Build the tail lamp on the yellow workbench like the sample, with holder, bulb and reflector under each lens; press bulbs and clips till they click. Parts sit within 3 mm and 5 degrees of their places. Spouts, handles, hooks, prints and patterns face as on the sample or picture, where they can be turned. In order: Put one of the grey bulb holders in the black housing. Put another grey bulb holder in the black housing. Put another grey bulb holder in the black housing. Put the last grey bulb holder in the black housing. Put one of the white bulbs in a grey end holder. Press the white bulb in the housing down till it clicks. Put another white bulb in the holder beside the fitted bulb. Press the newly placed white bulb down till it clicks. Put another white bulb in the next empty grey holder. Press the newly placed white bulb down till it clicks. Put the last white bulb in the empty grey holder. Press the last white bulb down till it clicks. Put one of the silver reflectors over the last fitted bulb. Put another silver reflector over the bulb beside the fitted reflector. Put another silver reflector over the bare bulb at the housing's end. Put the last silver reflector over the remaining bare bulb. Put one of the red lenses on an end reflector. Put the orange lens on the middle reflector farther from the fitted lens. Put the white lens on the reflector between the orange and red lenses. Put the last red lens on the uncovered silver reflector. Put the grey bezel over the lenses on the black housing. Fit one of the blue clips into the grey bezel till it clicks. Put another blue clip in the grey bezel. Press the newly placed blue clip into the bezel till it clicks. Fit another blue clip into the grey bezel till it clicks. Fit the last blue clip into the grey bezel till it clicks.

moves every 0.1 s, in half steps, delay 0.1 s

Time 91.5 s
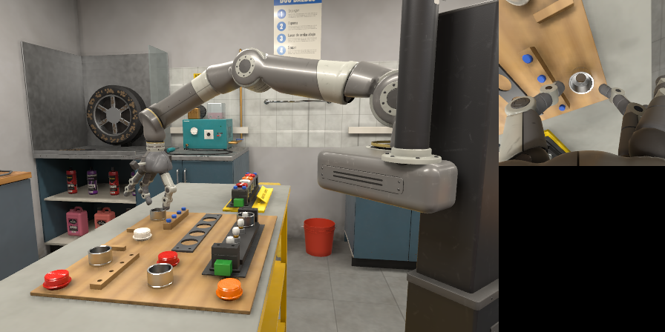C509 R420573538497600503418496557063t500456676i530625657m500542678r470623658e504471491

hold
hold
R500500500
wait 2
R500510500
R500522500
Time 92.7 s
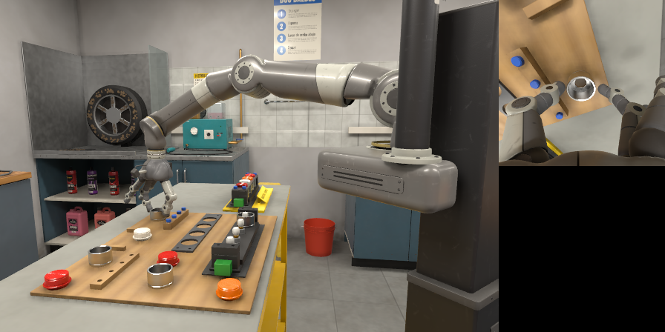C509 R420580538497600503417496556058t500458676i530625657m500540678r470623658e504476492

Rt500503500i500499501m500496500r500501499
Rt500507499i500496504m500490498r500498502
Rt500511497i500493506m500483496r500494505
R502498501t500512497i500493506m500483496r500491507
R502486501t500512497i500492506m500483496r500491507
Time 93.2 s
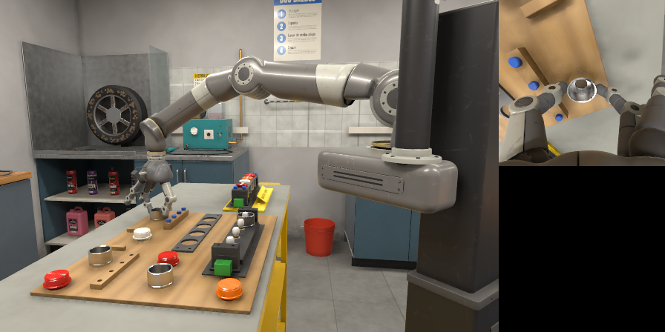C509 R420581538496600503417496556048t500462676i530622660m500534677r470621661e503476492

R504468497i500492506r500494505
R521442483500496500500i500492506r500497502
R540424470498494499500i500492505
R556428460498492499500i500492505r500498501
R566446449498488499500i500492505r500497502
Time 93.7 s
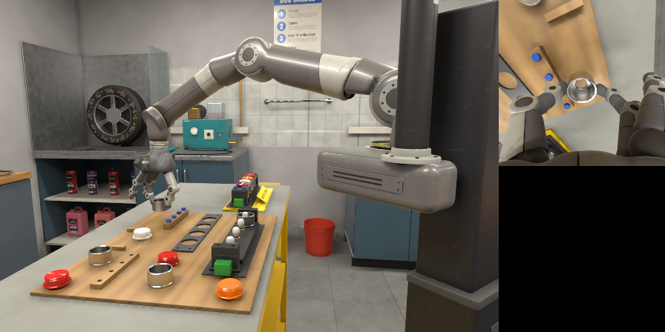C509 R425570535496600503416495554048t500463675i530610668m500534677r470609670e508461491

R570458444498488499500i500492505r500497502
R581472441501486498500i500493504r500497502
R591486432499484497500e559418481
R596494426498484499500
R598498427498484499500
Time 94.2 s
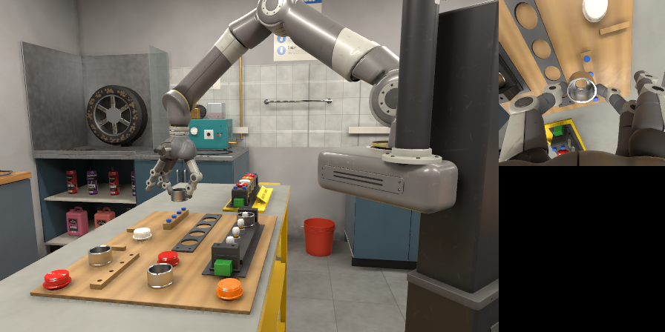C509 R443560521495600503411495544048t500463675i530600675m500534677r470605672e523433486

R599500425499484497500
R597500424499482497500
R598500427499482497500
R600500427499484497500
R590502430496486498500
